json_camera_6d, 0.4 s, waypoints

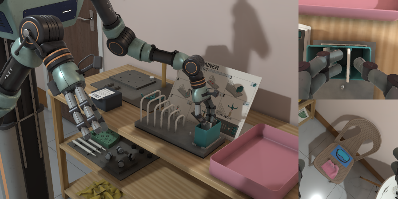R -109 58 744, 51 86 -3, -2 -2 -100, 126, tips 0 -75 146, 12 74 147, -12 74 147. L 233 85 1431, 26 93 27, -67 37 -64, 16, tips 0 17 145, 12 -16 147, -12 -17 146. Base. Camera 1606, 1 -90 -43
{"right": {"position": [-0.109, 0.058, 0.744], "rotation": [0.862, -0.507, -0.010, -0.025, -0.023, -0.999], "gripper": 0.126, "thumb": [0.000, -0.075, 0.146], "index": [0.012, 0.074, 0.147], "middle": [-0.012, 0.074, 0.147]}, "left": {"position": [0.233, 0.085, 1.431], "rotation": [0.697, 0.015, -0.717, -0.670, 0.371, -0.643], "gripper": 0.016, "thumb": [0.000, 0.017, 0.145], "index": [0.012, -0.016, 0.147], "middle": [-0.012, -0.017, 0.146]}, "base": [0.000, 0.000, 0.000]}

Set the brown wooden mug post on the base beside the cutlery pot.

{"right": {"position": [-0.110, 0.057, 0.745], "rotation": [0.862, -0.507, -0.009, -0.025, -0.025, -0.999], "gripper": 0.126, "thumb": [0.000, -0.075, 0.146], "index": [0.012, 0.074, 0.147], "middle": [-0.012, 0.074, 0.147]}, "left": {"position": [0.217, 0.035, 1.433], "rotation": [0.515, 0.195, -0.835, -0.830, 0.358, -0.429], "gripper": 0.039, "thumb": [0.000, 0.028, 0.146], "index": [0.012, -0.027, 0.147], "middle": [-0.012, -0.028, 0.147]}, "base": [0.000, 0.000, 0.000]}
